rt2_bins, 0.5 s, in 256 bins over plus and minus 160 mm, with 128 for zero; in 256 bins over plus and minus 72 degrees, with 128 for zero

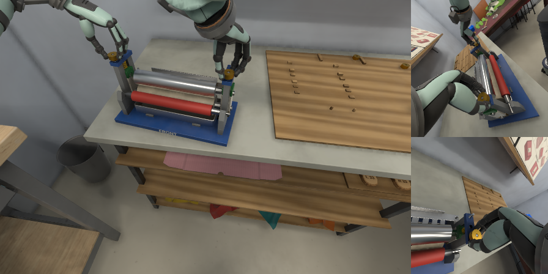R 593 -48 176, 1 2 -100, 55 -83 -1, 19, tips 11 22 105, 17 53 105, 4 53 105. L 664 222 178, -3 -2 -100, -7 100 -2, 19, tips 13 -23 105, 18 -55 106, 3 -56 105. Base. Head 0 34. Camera 233 1 403, 62 0 -78, 0 -100 0

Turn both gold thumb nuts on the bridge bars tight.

0 127 128 130 128 128 212 159 127 123 128 128 135 128 128 134 128 128 127 130 128 128 213 156 128 134 128 128 121 128 128 123 128 128 128 128 128 128
